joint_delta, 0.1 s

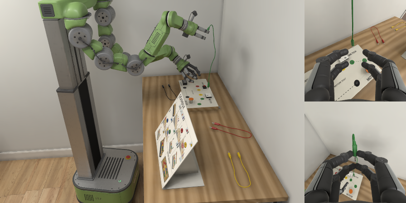R joints -17 36 23 88 49 -105 113, 703 60 495, 72 51 -47, 57 -82 0, 6, tips 18 -11 146, 18 11 146, -18 5 145, -18 -6 145. L joints 4 -4 28 85 46 -71 79, 660 141 184, 75 -33 -58, -41 -91 0, 34, tips 18 25 146, 18 -25 146, -18 -25 146, -18 25 147. Torso joints 784. Base. Camera 688 -1484 980, -17 84 -51, 98 17 -5

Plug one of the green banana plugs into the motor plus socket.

R500500500500500500500494t500510496i500485493m500486493r500514493 L500500500500500500500501t500500500i500500500m500500500r500500500 B500500500
